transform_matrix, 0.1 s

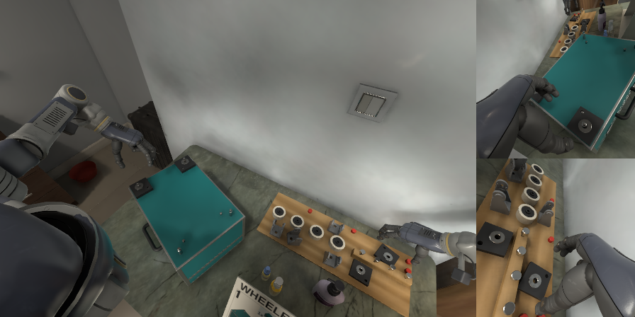R 522 -364 84, 0 0 -100, 50 87 1, 90, tips 15 -5 125, 24 99 125, 6 99 126, -10 40 66, -21 39 59. L 406 495 274, -23 -13 -97, -51 86 0, 72, tips 15 -3 125, 24 -90 125, 7 -90 125, -10 -40 66, -22 -39 59. Base. Camera 108 29 781, 63 24 -74, 36 -93 0
right matrix: -0.865 0.501 0.005 0.522 0.501 0.865 0.003 -0.364 -0.002 0.005 -1.000 0.084; gripper: 0.090; thumb: 0.015 -0.005 0.125; index: 0.024 0.099 0.125; middle: 0.006 0.099 0.126; ring: -0.010 0.040 0.066; little: -0.021 0.039 0.059
left matrix: -0.830 -0.509 -0.226 0.406 -0.493 0.861 -0.129 0.495 0.260 0.005 -0.966 0.274; gripper: 0.072; thumb: 0.015 -0.003 0.125; index: 0.024 -0.090 0.125; middle: 0.007 -0.090 0.125; ring: -0.010 -0.040 0.066; little: -0.022 -0.039 0.059
base: 0.000 0.000 0.000

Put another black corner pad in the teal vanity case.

right matrix: -0.865 0.501 0.004 0.515 0.501 0.865 0.004 -0.360 -0.001 0.005 -1.000 0.061; gripper: 0.081; thumb: 0.015 -0.002 0.125; index: 0.024 0.094 0.125; middle: 0.006 0.095 0.126; little: -0.021 0.040 0.059
left matrix: -0.831 -0.509 -0.226 0.406 -0.493 0.861 -0.129 0.495 0.260 0.004 -0.966 0.274; ring: -0.010 -0.041 0.066; little: -0.021 -0.039 0.059
base: 0.000 0.000 0.001
